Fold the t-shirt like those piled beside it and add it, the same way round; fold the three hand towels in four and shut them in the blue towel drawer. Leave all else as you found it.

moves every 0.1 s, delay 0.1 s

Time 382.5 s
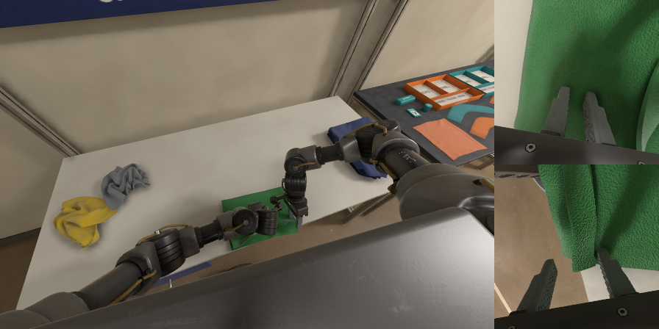C554 R550688308513591462470540586050e589589332 L506690319485588545529547417019e443628270 E486554

R502500495
hold
hold
hold
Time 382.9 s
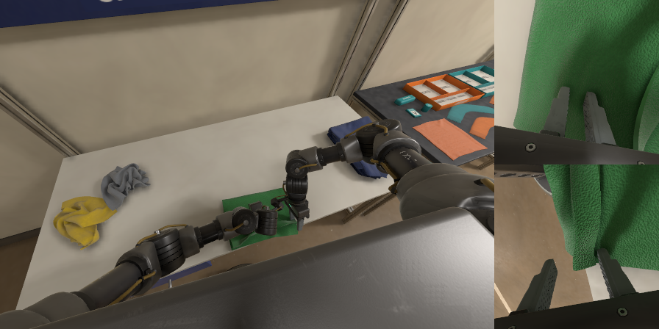C554 R551688307513591462470540586050e590589332 L506690319485588545529547417019e443628270 E486554

hold
R500501500
R500502500
R500503500
hold
R500502500
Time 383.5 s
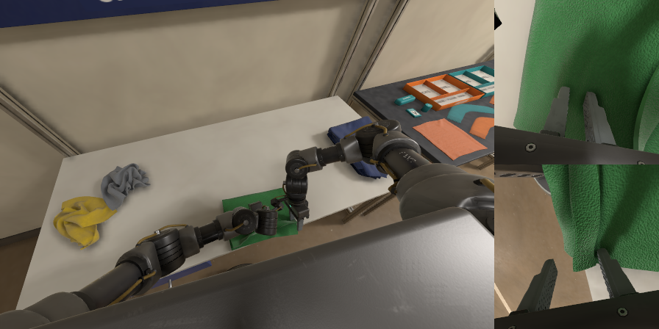C554 R551689307513591462470540586050e590589332 L506690319485588545529547417019e443628270 E486554

R500502501
R499502502 L499501501
R498501504 L499501503
R498501506 L498501504
R497501509 L498501505
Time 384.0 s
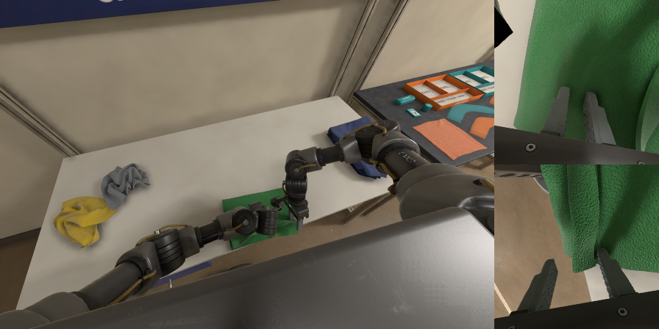C554 R550689308513591462470540586050e589589333 L506690319485588545529547417019e443628270 E486554

R497501510 L498501506
R496501512 L497501507
R495501513 L497501507
R495501514 L497501508
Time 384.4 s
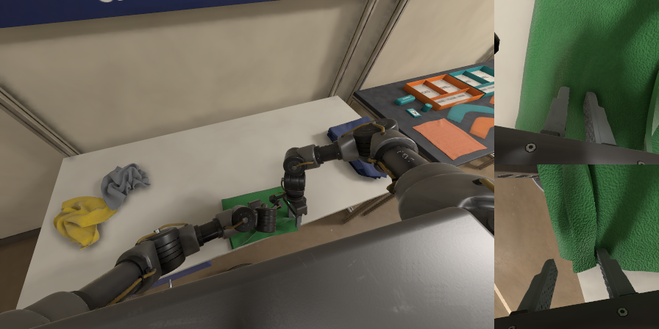C554 R549689311513591462470540586050e588588333 L506690321485588544529547417019e443628271 E486554

R495501515 L497501509
R494501516 L496501510
R494501517 L496501509
R494501516 L496501509
